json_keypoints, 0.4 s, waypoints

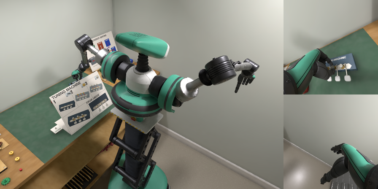R 391 -451 418, 0 0 -100, 100 0 0, 96, tips 15 -12 123, 21 106 124, 4 106 125, -13 107 122, -28 104 102. L 115 775 60, 0 0 -100, 33 -94 0, 4, tips 15 -34 124, 16 -61 126, 7 -45 63, -10 -41 57, -22 -41 52. Base. Camera -746 -527 1092, 64 44 -62, 60 -80 5
{"right": {"points": [391.2, -451.2, 538.2, 332.9, -451.1, 418.4, 448.9, -451.0, 418.0], "thumb": [14.9, -12.0, 123.1], "index": [21.1, 105.6, 124.2], "middle": [3.9, 106.3, 125.3], "ring": [-12.5, 106.7, 121.6], "little": [-28.2, 104.4, 102.2]}, "left": {"points": [115.6, 774.1, 180.1, 119.2, 763.3, 60.1, 111.3, 785.8, 60.2], "thumb": [14.6, -34.0, 123.9], "index": [15.6, -61.2, 125.7], "middle": [6.5, -44.6, 63.0], "ring": [-10.0, -41.1, 57.1], "little": [-22.3, -40.9, 51.7]}, "base": [0.0, 0.0, 0.000]}

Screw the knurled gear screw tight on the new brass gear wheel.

{"right": {"points": [391.3, -450.2, 538.5, 333.0, -450.1, 418.7, 449.0, -450.0, 418.3]}, "left": {"points": [116.9, 773.4, 177.4, 127.8, 767.8, 57.3, 104.1, 779.6, 57.5], "thumb": [15.1, -32.4, 123.9], "index": [15.6, -63.5, 125.6], "middle": [6.5, -43.1, 68.0], "ring": [-10.0, -40.6, 60.6], "little": [-21.3, -39.4, 54.2]}, "base": [0.0, 0.1, 0.000]}
